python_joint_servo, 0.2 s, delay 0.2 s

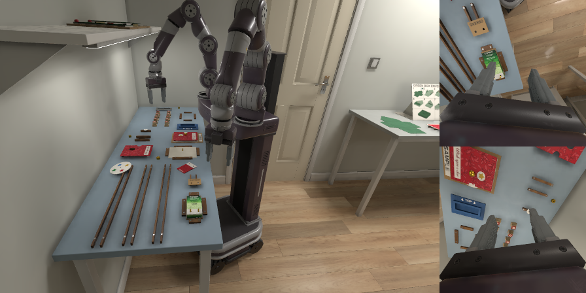R joints 21 4 16 126 0 34 63, 320 -286 212, 0 0 -100, 99 10 0, 61. L joints 33 -1 30 122 -1 29 9, 286 336 181, 0 1 -100, -66 75 1, 62. Torso joints 720. Base. Camera 630 891 586, -46 -75 -48, -87 50 6
right.servo_j([0.362, 0.067, 0.273, 2.206, 0.005, 0.596, 1.102])
right.gripper.move(0.061)
left.servo_j([0.572, -0.011, 0.522, 2.121, -0.013, 0.508, 0.156])
left.gripper.move(0.062)
torso.move(0.720)
base.move(0.000, 0.000, 0.000)

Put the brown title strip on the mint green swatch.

right.servo_j([0.363, 0.068, 0.273, 2.205, 0.005, 0.596, 1.100])
left.servo_j([0.280, 0.129, 0.663, 2.089, -0.007, 0.255, 0.730])
